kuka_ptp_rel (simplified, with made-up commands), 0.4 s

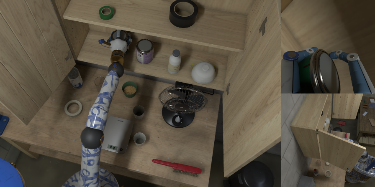R joints -15 32 -6 61 88 14 -25, 812 210 533, 91 40 -7, 38 -78 49, 37, tips 0 -38 144, 11 6 139, -23 17 142. Torso joints 583. Camera 32 -299 1616, 41 21 -89, 44 -90 -1

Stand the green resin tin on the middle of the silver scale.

PTP_REL {A1 -0.15, A2 -6.82, A3 -0.33, A4 6.54, A5 -2.30, A6 0.03, A7 1.84}
GRIP(22.4)
SET_middle({middle_x -0.6, middle_y -1.5, middle_z 0.2})
